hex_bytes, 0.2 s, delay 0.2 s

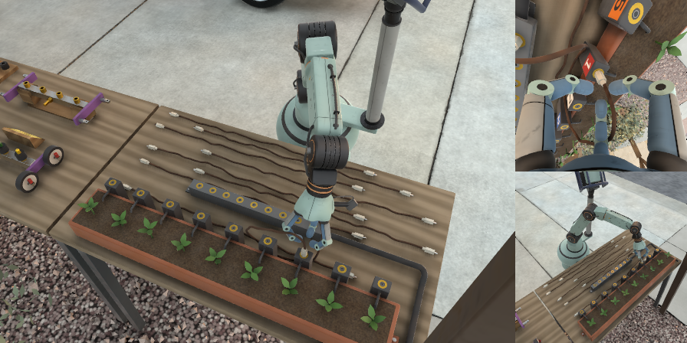R 89 910 533, -16 93 -33, -38 -37 -85, 24, tips 0 -20 133, 17 10 133, -17 10 133. Base. Camera 1908, -3 77 64, 100 3 0

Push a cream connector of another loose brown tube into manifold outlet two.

8BF7DA63882681C80BD19800800800800800800800800800800800800
